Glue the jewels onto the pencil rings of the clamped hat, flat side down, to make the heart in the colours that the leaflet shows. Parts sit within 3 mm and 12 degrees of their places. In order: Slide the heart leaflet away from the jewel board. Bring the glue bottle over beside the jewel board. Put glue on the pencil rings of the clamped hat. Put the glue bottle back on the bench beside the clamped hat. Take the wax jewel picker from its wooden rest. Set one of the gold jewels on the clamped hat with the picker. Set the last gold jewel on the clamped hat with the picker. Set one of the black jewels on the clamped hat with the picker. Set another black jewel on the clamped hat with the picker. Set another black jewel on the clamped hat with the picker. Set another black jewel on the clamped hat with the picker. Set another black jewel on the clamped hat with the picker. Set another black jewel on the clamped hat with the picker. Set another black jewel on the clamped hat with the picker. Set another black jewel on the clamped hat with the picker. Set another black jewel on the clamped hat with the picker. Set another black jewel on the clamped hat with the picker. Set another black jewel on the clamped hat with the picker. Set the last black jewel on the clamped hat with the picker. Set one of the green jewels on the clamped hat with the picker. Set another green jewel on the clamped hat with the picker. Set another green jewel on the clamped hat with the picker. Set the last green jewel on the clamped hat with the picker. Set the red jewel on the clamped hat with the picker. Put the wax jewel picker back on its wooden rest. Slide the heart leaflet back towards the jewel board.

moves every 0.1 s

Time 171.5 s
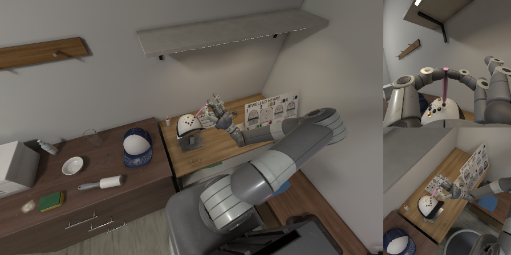C553 R521653403427458554547527584003t500483658i530594676m500509661r470595677e606599324

hold
hold
hold
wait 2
R498505501
R496509501
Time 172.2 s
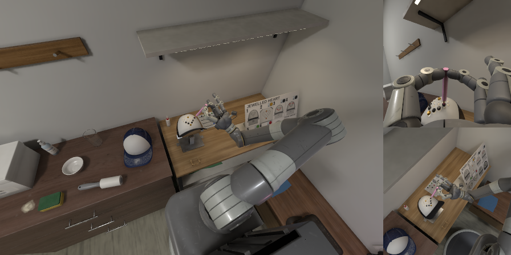C553 R520655403427458554547526584003t500483658i530594676m500509661r470595677e605600325

R496508501
R497505500
hold
hold
hold
R501499500
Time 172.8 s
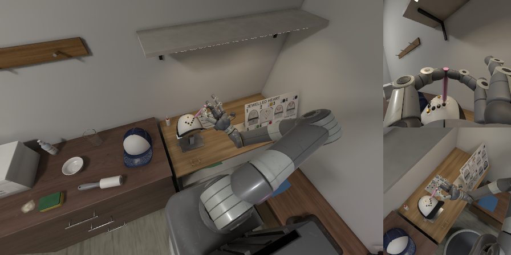C553 R519656403427458554547526584003t500483658i530594676m500509661r470595677e605602326

R503496501
R508493505498501500500
R513492512496503500500
R521496524493506499500
R527502536490508498500
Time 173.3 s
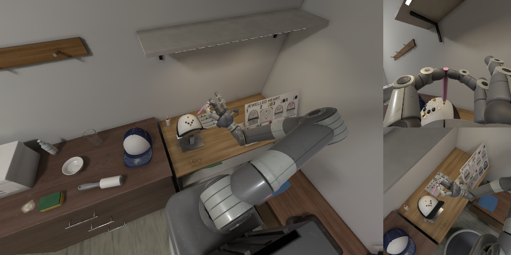C553 R524654408429461558550530581003t500483658i530594676m500509661r470595677e605597324

R529511542488512495500
R527519542487515492500
R522524538488517487500
R516529533490519483500e480479516
R510534527494520480500
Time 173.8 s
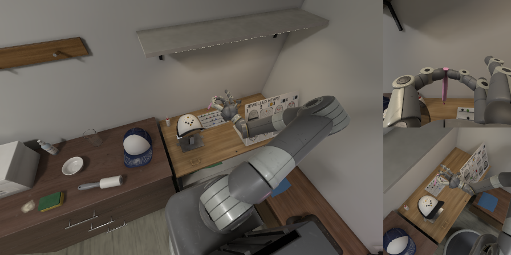C553 R539665431445488583576533556003t500483658i530594676m500509661r470595677e599589328

R505538522498520478500
R503543516501518479500
R502546511502515483500
R502544506502511488500
R501538502502507492500e496533514
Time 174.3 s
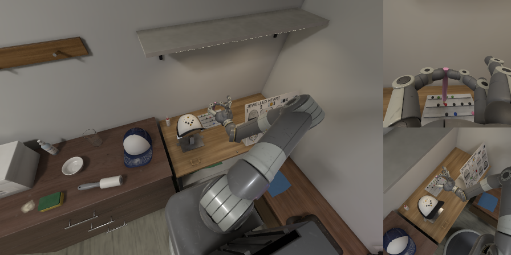C553 R542688440469501595595504531003t500483658i530594676m500509661r470595677e594600338

R500528500501504496500
R499519500
R499510500500501500500
hold
R500500500
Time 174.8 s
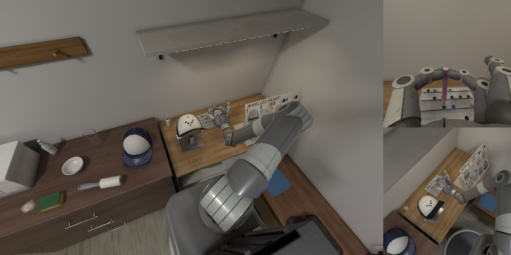C553 R542696440473500596596500527003t500483658i530594676m500509661r470595677e593609341

hold
hold
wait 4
R500504500
R500508500
R500509500
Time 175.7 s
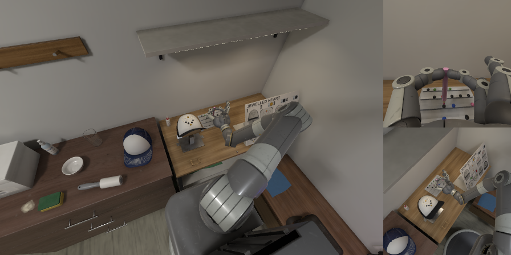C553 R542698440473501596596500527003t500483658i530594676m500509661r470595677e593610342

R500507500
R500504499
hold
R500498500
R500495500
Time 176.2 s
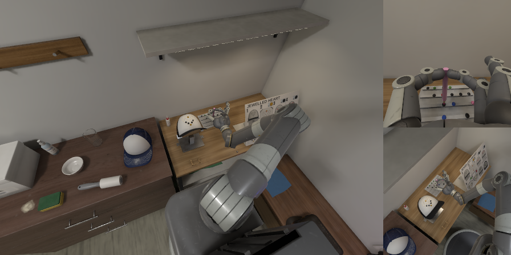C553 R542700440473501596596500527003t500483658i530594676m500509661r470595677e593612342

R500492500
R500492500
R500494500
R500496500
hold
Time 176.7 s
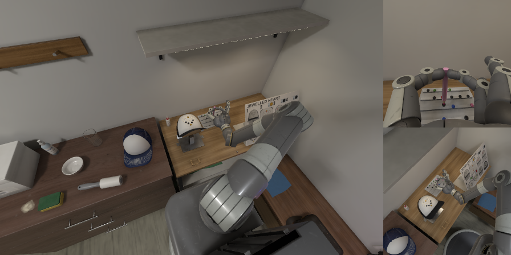C553 R542696440473501596596500527003t500483658i530594676m500509661r470595677e594609341

hold
hold
R499486499
R497470496500499499500
R489459491500498494500e492454495
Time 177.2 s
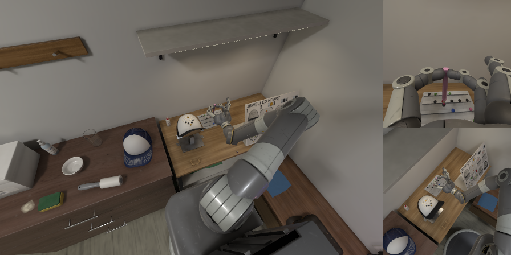C553 R541688439472501596596499528003t500483658i530594676m500509661r470595677e594603340

R478456486500496489500e483444497
R465458483499493483500
R456461480499491479500e468438495
R451466478499489477500e462439492
R449471477498488476500e456441489
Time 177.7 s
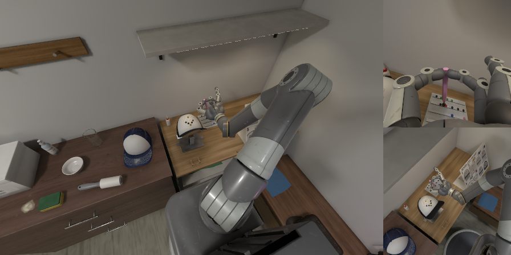C553 R519667428461515591584466542003t500483658i530594676m500509661r470595677e579570337

R448474475497486476500e453443484
R447476472496485477500e457447476
R448477469496483480500e462453470
R450478465495481484500
R455478462495479491500
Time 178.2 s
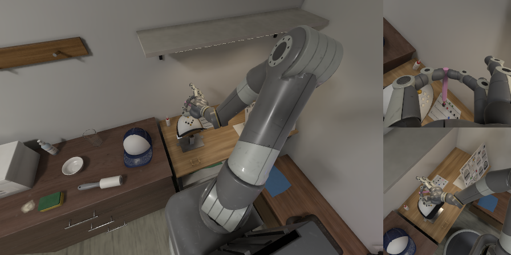C553 R491655411444538574550444566003t500483658i530594676m500509661r470595677e556543324

R459478459495477497500
R467483459496477505500
R475490459497479513500
R484499466499483516500
R493506477500487514500
